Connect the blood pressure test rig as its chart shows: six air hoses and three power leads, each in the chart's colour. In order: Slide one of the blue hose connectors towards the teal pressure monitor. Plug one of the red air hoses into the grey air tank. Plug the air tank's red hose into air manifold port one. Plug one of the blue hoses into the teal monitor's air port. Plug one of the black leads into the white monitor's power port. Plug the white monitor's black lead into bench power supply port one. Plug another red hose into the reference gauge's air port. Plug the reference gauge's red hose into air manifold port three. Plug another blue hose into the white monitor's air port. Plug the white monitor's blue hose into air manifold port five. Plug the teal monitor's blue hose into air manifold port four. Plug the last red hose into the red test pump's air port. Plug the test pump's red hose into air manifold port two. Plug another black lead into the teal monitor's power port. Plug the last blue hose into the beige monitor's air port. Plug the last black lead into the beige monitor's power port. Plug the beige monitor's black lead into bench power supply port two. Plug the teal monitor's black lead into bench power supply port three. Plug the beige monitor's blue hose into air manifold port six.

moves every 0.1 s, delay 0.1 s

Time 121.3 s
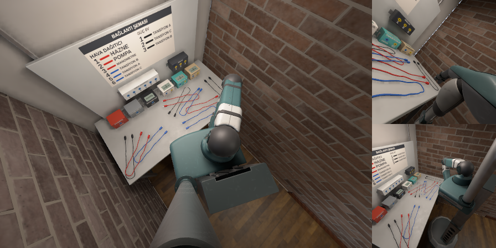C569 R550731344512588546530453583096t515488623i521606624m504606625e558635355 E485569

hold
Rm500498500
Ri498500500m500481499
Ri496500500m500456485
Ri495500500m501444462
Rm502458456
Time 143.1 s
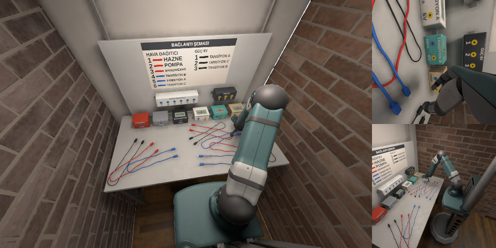C550 R601689404562576521469500595022t515521624i515572625m506544574e564569328 E493550

R498504496500499498500t500509500i500495500
R495508492501497496500
R493514489503495493500t500503500i500495500
R491519486504494491500t500503500i500495500
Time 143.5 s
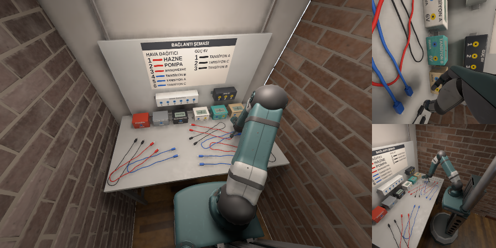C550 R600691402564573523466500594013t515528624i515569625m506544574e564571330 E493550

R492521487503495492500i500497499
R494521490502496494500t501509498i501491498m500500498
R496519494502498496500t500501499i500497499m500499500
R498515497501499498500t501507498i501491498m500500498
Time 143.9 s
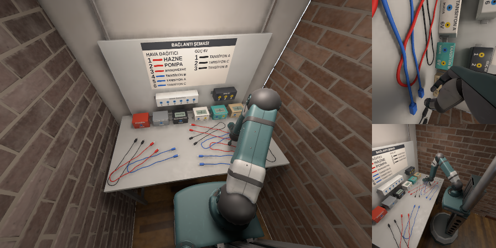C550 R597699397570564531460500591005t516532623i516562624m506544573e565578335 E493550

R499510499t500499500i500501500m500500501
R500507499t501507498i501494498m500500498
Rt501513496i502488496m500500497
R500506499499500500500t501515495i502486495
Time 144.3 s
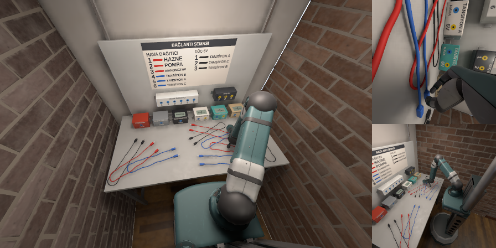C550 R597702398571563532459499591000t516536622i516559623m506544572e566581336 E493550

Rm500500497
Rt498486504i498509503m500499503
Ri498512504
Rt499494504i499507504m500500504
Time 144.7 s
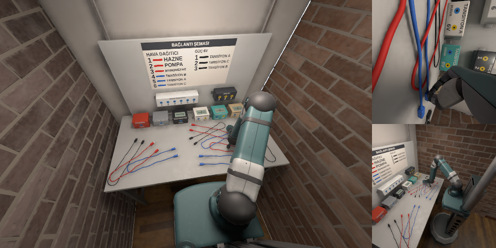C550 R596703397571563532459499591000t516539622i516555623m507543571e566581336 E493550

Ri500499501
Rt500504501i500499500
Rt500505500
Rt500505500
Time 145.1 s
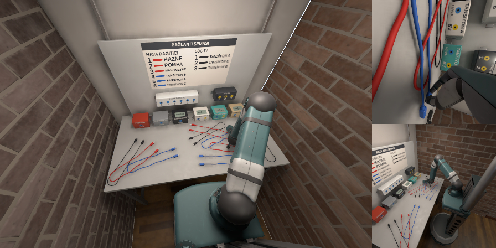C550 R597703397571563532459500591001t515536625i515561626m507543574e566581336 E493550

R499500500t500505500
R499500500t500505500
Rt500503499i501495499
Rt501508497i502488497m500500498
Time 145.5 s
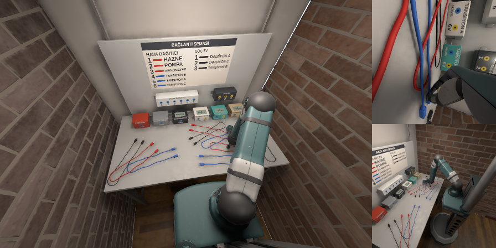C550 R596703397571563532459500591000t515542625i515562626m507543574e566581336 E493550

Rt500501500i501495500m500500501
Rt500501501i500501501
Rt500504499i500496499m499500500
R501500500t500506498m500500498
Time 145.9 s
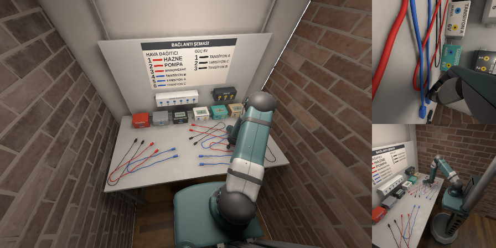C550 R596703397571563532459500591000t515544624i516557626m507543574e566581336 E493550

Ri501494498m500500497
Rm500500497
Rm500500497
R500501500m500500497
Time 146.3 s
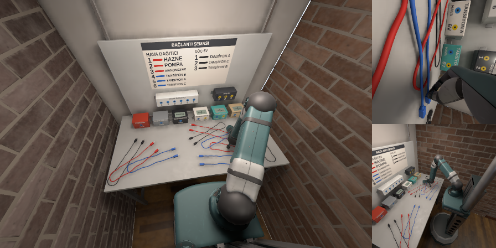C550 R597703397571563532459500591000t515546624i516556625m506544570e566581336 E493550

Rm500500497
Rm500500497
Rt501502499i500496499m500500499
Rt501495500i500501499m500500502
Rt501486501i499507500m500500505
Rt501484501i499509500m500500505
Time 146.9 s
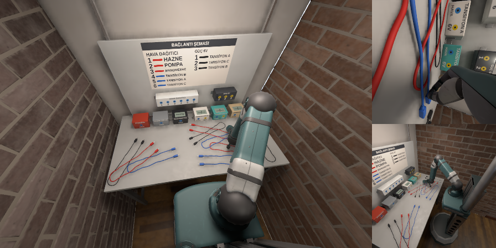C550 R596703397571563532459500591000t515544623i516556625m506544569e566581336 E493550

Ri499509501m500499503
Ri499505501m500500502
Ri500502500
hold
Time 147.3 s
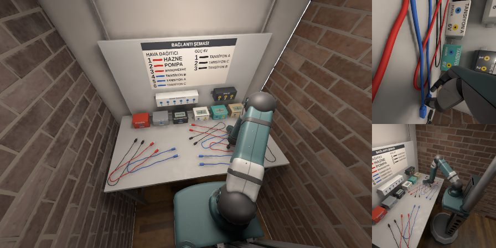C550 R597704397571563532459500591010t516529624i515565625m506543574e566581336 E493550

hold
hold
R500494501
R501485501499500501500
R505475502498503504500
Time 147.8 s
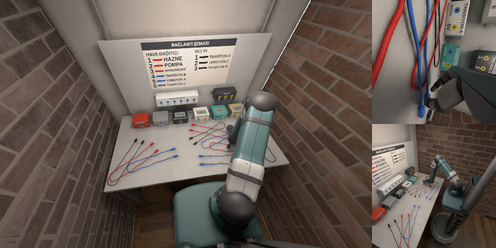C550 R597701397570564531459500591010t516529624i516565625m506544574e565579335 E493550

R510468503497506509500
R512470504496508511500
R510480503496507510500
R507490502497505506500
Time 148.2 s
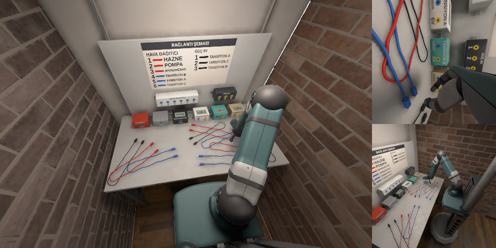C550 R600690398564574521468500595010t516529624i516565625m506544574e565568327 E493550

R504496501499502503500
hold
R500500500500500500500
hold
R502503501t500496500i500503500
R505507503500501500500
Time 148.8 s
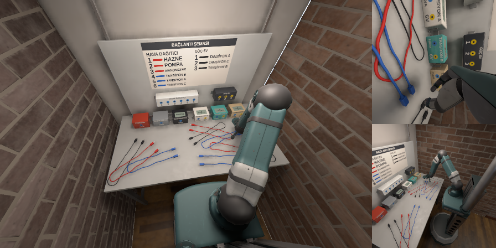C550 R601689398562576519470500595010t516529624i516565625m506544574e565567327 E493550

R509512506
R513517508500502500500
R513521508t500499500
R512522507501501500500
